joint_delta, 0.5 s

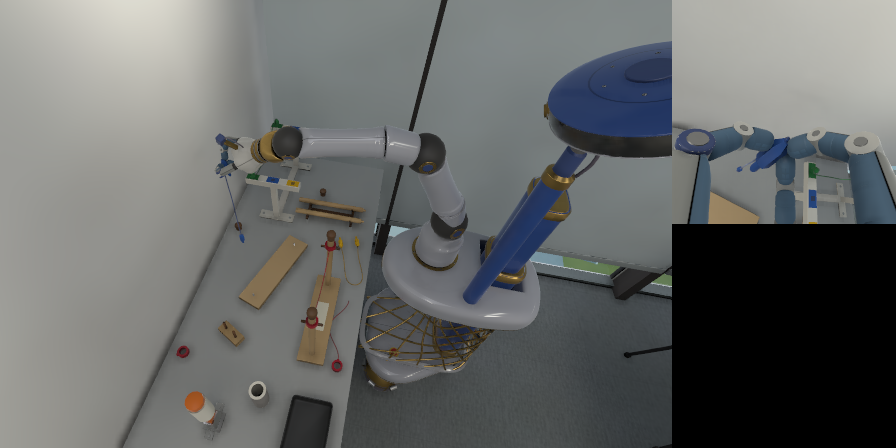R joints -30 22 -19 72 -25 39 130, 721 102 477, 80 -17 -57, -20 -98 0, 12, tips 0 -19 134, 9 7 130, -9 7 131. Torso joints 539. Base. Camera 304 786 1175, 9 -62 -78, -98 -20 5

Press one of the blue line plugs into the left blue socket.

R500500500500500500500488t500505497i497497498m501496498 B500500500
